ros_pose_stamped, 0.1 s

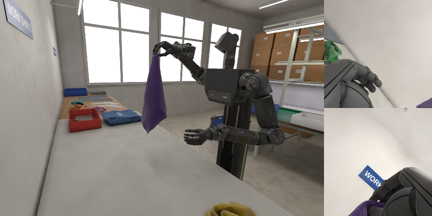R 605 4 582, 81 -5 -59, 59 -3 81, 1, tips 12 37 102, 19 50 106, 4 50 106, -10 43 102, -23 45 92. L 517 165 210, 74 -67 0, -67 -74 0, 50, tips 13 -8 105, 18 -70 105, 3 -71 105, -11 -71 102, -23 -73 92. Base. Camera 988 724 514, -49 -84 -24, -87 50 3
right_pose: {position: {x: 0.6054, y: 0.0043, z: 0.5817}, orientation: {x: 0.647, y: 0.612, z: 0.312, w: 0.330}}
right_gripper: {position: 0.0006}
right_thumb: {thumb_x: 0.0122, thumb_y: 0.0368, thumb_z: 0.1023}
right_index: {index_x: 0.0190, index_y: 0.0501, index_z: 0.1059}
right_middle: {middle_x: 0.0036, middle_y: 0.0498, middle_z: 0.1059}
right_ring: {ring_x: -0.0104, ring_y: 0.0431, ring_z: 0.1021}
right_little: {little_x: -0.0233, little_y: 0.0446, little_z: 0.0916}
left_pose: {position: {x: 0.5167, y: 0.1648, z: 0.2102}, orientation: {x: 0.660, y: -0.255, z: 0.660, w: 0.255}}
left_gripper: {position: 0.0496}
left_thumb: {thumb_x: 0.0125, thumb_y: -0.0083, thumb_z: 0.1047}
left_index: {index_x: 0.0180, index_y: -0.0703, index_z: 0.1054}
left_middle: {middle_x: 0.0034, middle_y: -0.0708, middle_z: 0.1053}
left_ring: {ring_x: -0.0108, ring_y: -0.0706, ring_z: 0.1021}
left_little: {little_x: -0.0227, little_y: -0.0727, little_z: 0.0920}
base: {forward: 0.0000, left: 0.0000, turn_left: 0.000}

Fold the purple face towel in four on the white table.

right_pose: {position: {x: 0.6052, y: 0.0044, z: 0.5818}, orientation: {x: 0.647, y: 0.612, z: 0.312, w: 0.330}}
right_gripper: {position: 0.0000}
right_thumb: {thumb_x: 0.0146, thumb_y: 0.0507, thumb_z: 0.0963}
right_index: {index_x: 0.0173, index_y: 0.0369, index_z: 0.1009}
right_middle: {middle_x: 0.0038, middle_y: 0.0424, middle_z: 0.1024}
right_ring: {ring_x: -0.0105, ring_y: 0.0438, ring_z: 0.1021}
right_little: {little_x: -0.0232, little_y: 0.0452, little_z: 0.0916}
left_pose: {position: {x: 0.5162, y: 0.1644, z: 0.2103}, orientation: {x: 0.660, y: -0.255, z: 0.660, w: 0.255}}
left_gripper: {position: 0.0497}
left_thumb: {thumb_x: 0.0126, thumb_y: -0.0087, thumb_z: 0.1047}
left_index: {index_x: 0.0180, index_y: -0.0705, index_z: 0.1054}
left_middle: {middle_x: 0.0034, middle_y: -0.0710, middle_z: 0.1054}
left_ring: {ring_x: -0.0108, ring_y: -0.0708, ring_z: 0.1021}
left_little: {little_x: -0.0226, little_y: -0.0726, little_z: 0.0920}
base: {forward: 0.0002, left: 0.0001, turn_left: 0.000}
